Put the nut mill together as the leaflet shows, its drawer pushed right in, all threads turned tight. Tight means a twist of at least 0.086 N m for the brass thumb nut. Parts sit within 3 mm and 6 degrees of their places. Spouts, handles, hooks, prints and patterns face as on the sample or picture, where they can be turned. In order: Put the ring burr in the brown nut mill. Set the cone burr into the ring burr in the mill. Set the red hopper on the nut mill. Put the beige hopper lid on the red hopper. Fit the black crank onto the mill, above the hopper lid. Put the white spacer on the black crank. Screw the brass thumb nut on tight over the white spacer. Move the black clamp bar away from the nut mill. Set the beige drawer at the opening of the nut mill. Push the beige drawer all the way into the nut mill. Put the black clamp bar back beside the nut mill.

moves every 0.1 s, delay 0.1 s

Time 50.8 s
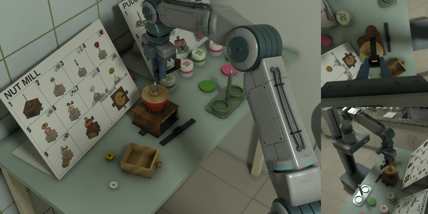C544 R496724514500600499563499422025e548647446

R492507501500486501500
R496509501501492500500
R499507500501497500500
R500503500500499500500
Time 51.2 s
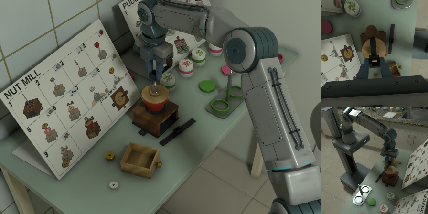C544 R493727515500600500577500437025e547650447

hold
hold
hold
R500505500
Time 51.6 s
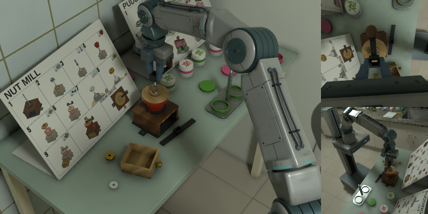C544 R493727515500600500578500437025e547650448

R500510500
R500516500
R500517500
R501515499
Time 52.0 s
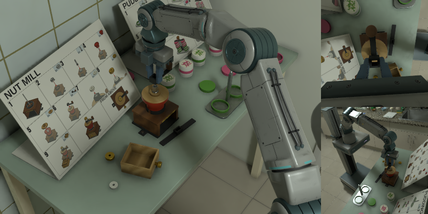C544 R493730515500600499578500437025e547651448

R501512500
R500511500
R500512500
R500511500
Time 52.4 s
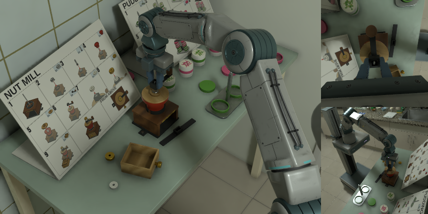C544 R493736515500600500578500437025e547653449

R500508500
R500504500
hold
hold
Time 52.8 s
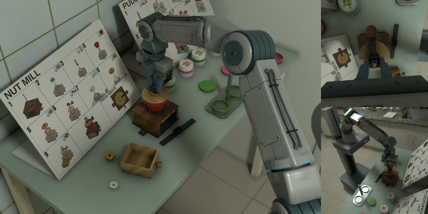C544 R493739515500600500578500437025e546654450

R500501500500500500515
hold
hold
hold
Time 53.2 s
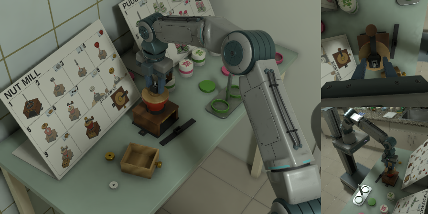C544 R493740515500600500578500437040e546654450

R500496500
R500490500
R500481499500499500500
R499473498
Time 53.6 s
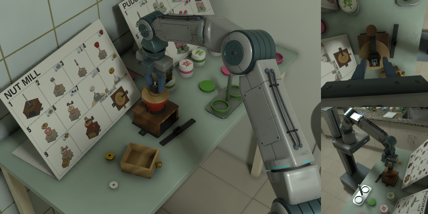C544 R493737515500600500578500437040e546653450

R497475492500497500500
R492487483500494500500
R487502471500489500500e502488491
R482514461500485500500e501489491
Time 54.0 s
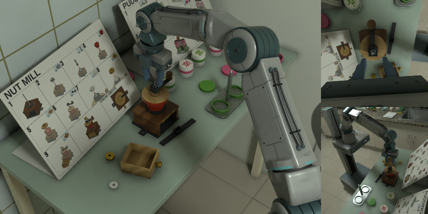C544 R491730510500600500581500442040e547649447

R479521456500483500500e498489490
R478524452500483500500
R477524451500482500500
R478524451499482500500
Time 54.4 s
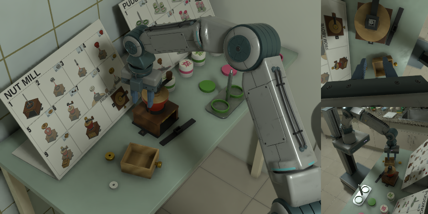C544 R482738493500600500593500462040e546644442

R477523452499482500500
R477524452500482500500
R477524451500482500500
R478524451500481500500
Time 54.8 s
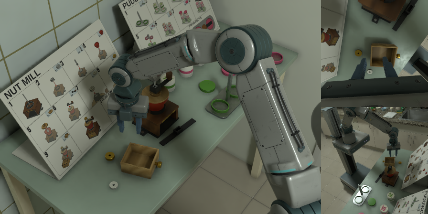C544 R472749471500600500599500490040e540643438

R478524452500482500500
R479526453499482500500
R481530459499485500500
R486535470500489500500
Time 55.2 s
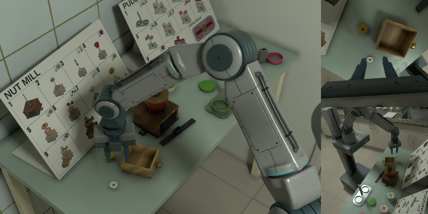C544 R464758454500600499599500512040e534645437

R492533482500493501500
R497525492
R499514498
R499506500500500500500
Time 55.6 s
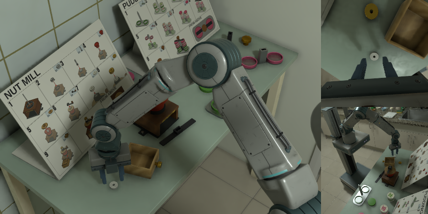C544 R461769448500600499598500520040e526651437

hold
hold
hold
R501505500
R501511500
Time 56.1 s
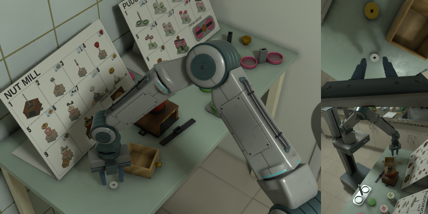C544 R461771447500600499598500520040e525652438

R501515500
R500514500
R500509500
hold
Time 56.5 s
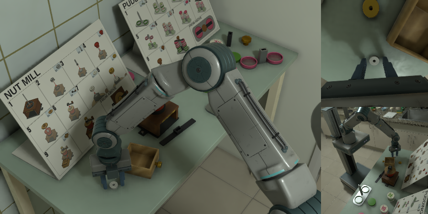C544 R462776447500600499598500520040e524655439

hold
R500499500500500500460
hold
R500500500
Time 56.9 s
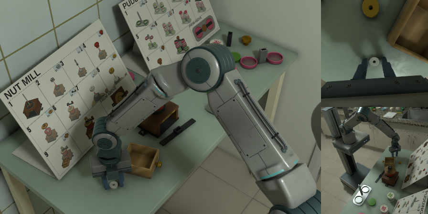C544 R461776447500600499598500520025e523655439

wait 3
R500494500
R500487500
R501474503
R503463506
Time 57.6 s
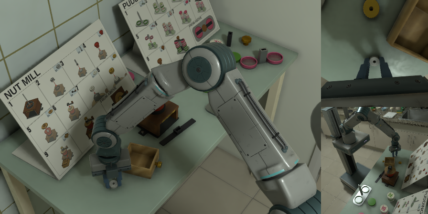C544 R461774448500600499598500520024e524654438

R507455515
R511454523
R515460534
R518466540
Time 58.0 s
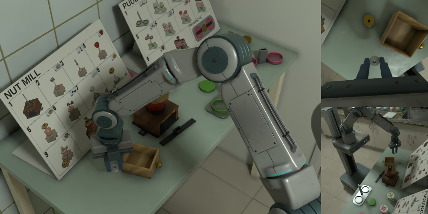C544 R464758453500600499598500520024e533646437

R521472545
R522475547
R522477547
R522477547
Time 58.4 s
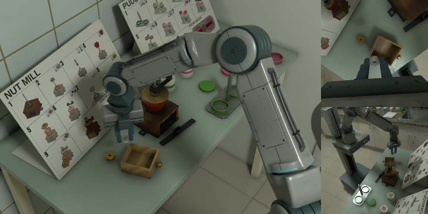C544 R472745470500600499598500520024e542643440

R522477547
R522477547
R522477547
R522477547
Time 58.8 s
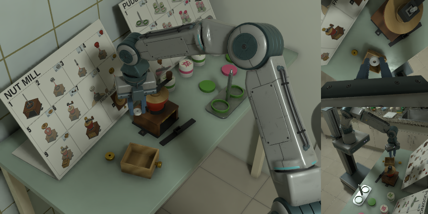C544 R481736489500600499598501520024e549645444

R521477546
R520480544
R517486536
R513495527
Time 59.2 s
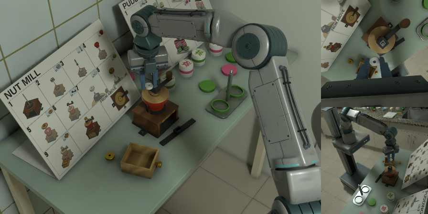C544 R489727507500600499598501520024e552649448

R507503516
R503509507
R501508502
hold
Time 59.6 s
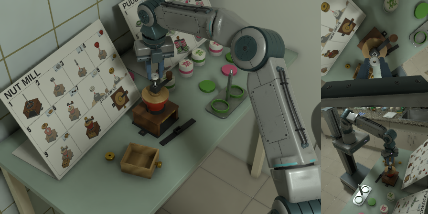C544 R493727515500600499598501520024e552653451

hold
hold
R499503500
R500507500
R500509500
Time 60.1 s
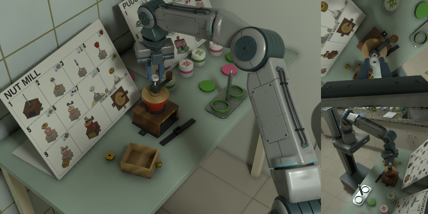C544 R493729515500600499598500520024e552653452

R500509500
R500510499
R500512499
R500511500
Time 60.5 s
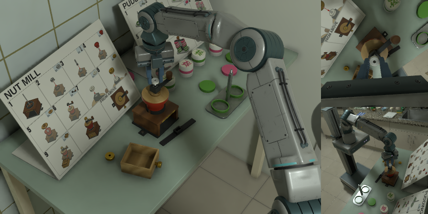C544 R493732515500600499598500520024e552655452

R500508500
R500505500
hold
hold
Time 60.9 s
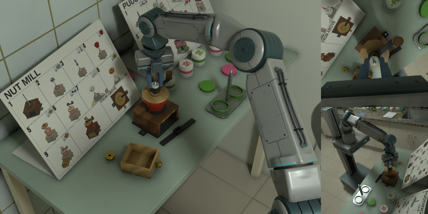C544 R493736515500600499598500520024e552655453

R500501500500500500515
hold
hold
hold
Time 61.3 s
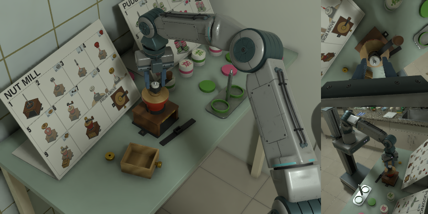C544 R493736515500600499598500520039e552656453

R500497500
R500492500
R499483499
R497474497
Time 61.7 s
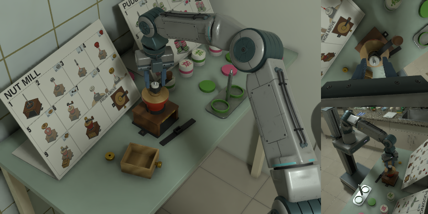C544 R493735515500600499598500520039e552655453

R492475491500499500504
R485486483500498500500e497493494
R478502475500497500500
R472516469500496500500
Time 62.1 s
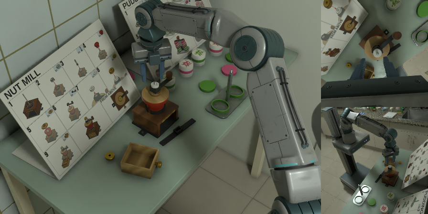C544 R490727512500600499598501522043e551652450

R469524466500495500500
R468528465500495500500
R468528464500496500500
R468528464500496500500
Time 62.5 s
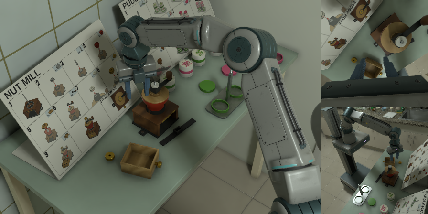C544 R478735499500600499596500528043e546651448

R468528464500496500500
R469529465500495500500
R471533468500496500500
R475539472500497500500
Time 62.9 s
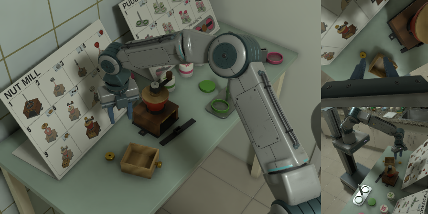C544 R465746484500600499594500533043e537654446

R482543480500498500500
R489543487500498501500
R494535493
R498524497
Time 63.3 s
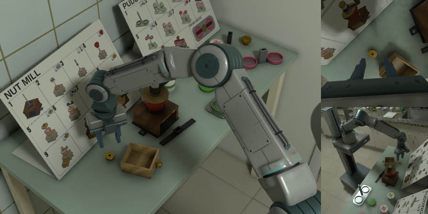C544 R457762475500600499593500537043e529661447

R499513499500500500500
R500505500
R500501500
hold
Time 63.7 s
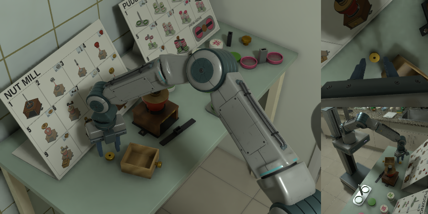C544 R457769475500600499593500537043e527665448

hold
R500503500
R500507500
R500512500
R500514501
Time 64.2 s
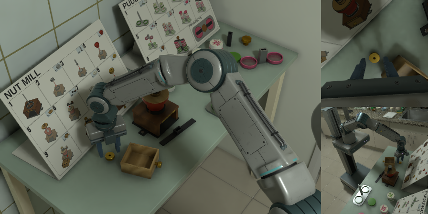C544 R457771475500600499593500537043e527665448

R500513500
R500510500
hold
hold
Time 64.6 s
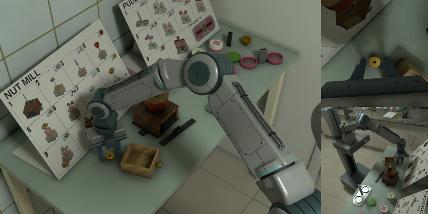C544 R457776475500600499593500537043e526668449

R500500500
R500500500500500500460
R500500500500500500460
R500500500500500500462
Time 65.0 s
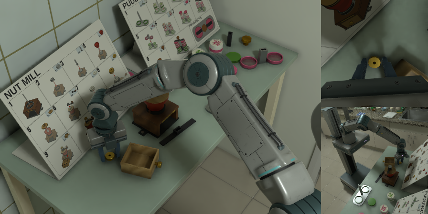C544 R457776475500600499593500537029e525668449

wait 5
R501494500
R501487500
R501475501
R502465503
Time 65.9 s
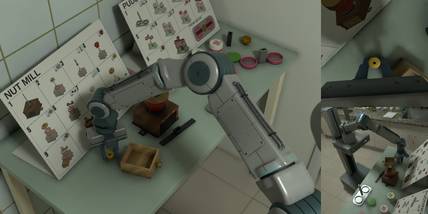C544 R457774475500600500593500537029e526667449

R506455508500499500500
R511450512
R516451517500498500500
R520455522500497500500
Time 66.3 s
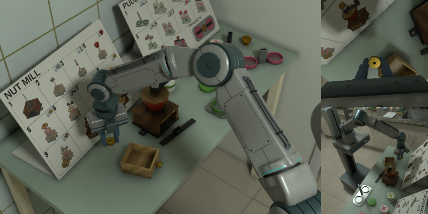C544 R459758477500600500593500538029e531659447

R525461528499497500500
R528465532499497500500
R531471535500496500500
R532474536500496500500
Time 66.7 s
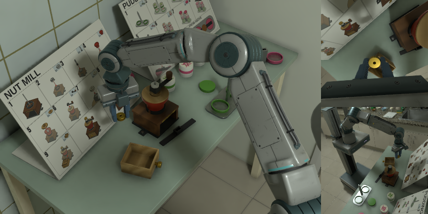C544 R470740490499600499591501542029e543652447

R533476537500496499500
R533476537500496499500e520503509
R532477536501496500500
R531479534501496500500
